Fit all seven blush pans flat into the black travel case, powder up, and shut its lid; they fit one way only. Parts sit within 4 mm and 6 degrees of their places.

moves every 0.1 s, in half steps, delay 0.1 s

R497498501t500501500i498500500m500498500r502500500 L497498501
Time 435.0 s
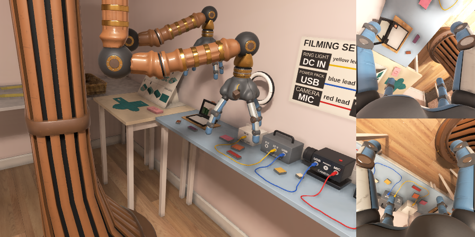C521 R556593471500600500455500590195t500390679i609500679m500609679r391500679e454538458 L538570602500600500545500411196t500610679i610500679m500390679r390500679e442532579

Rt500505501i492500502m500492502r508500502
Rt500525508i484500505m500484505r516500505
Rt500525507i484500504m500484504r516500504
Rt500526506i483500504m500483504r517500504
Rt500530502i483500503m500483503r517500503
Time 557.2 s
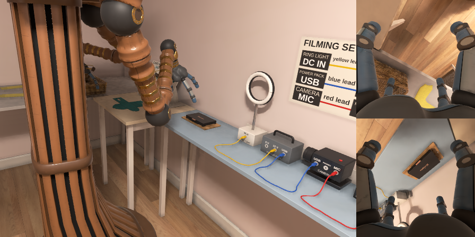C521 R511606615530593523576462553195t500390679i610500679m500610679r390500679e483601515 L338627702500600500545500411196t500610679i610500679m500390679r390500679e433565661

hold
hold
hold
R499498497
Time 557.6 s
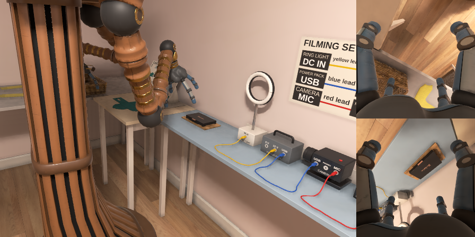C521 R511607614530593522576463553195t500390679i610500679m500610679r390500679e477602514 L338627702500600500545500411196t500610679i610500679m500390679r390500679e433565661

hold
hold
hold
hold
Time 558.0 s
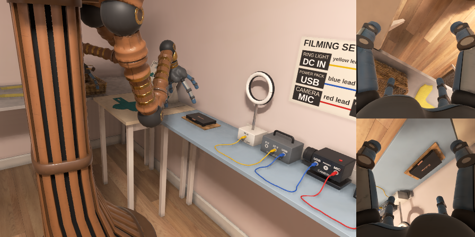C521 R511607614531593522576462553195t500390679i610500679m500610679r390500679e477602514 L338627702500600500545500411196t500610679i610500679m500390679r390500679e433565661

hold
hold
hold
hold
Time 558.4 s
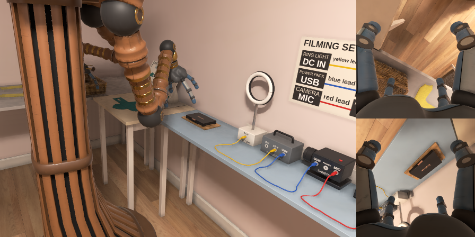C521 R511607614531593522576462553195t500390679i610500679m500610679r390500679e477602514 L338627702500600500545500411196t500610679i610500679m500390679r390500679e433565661

done
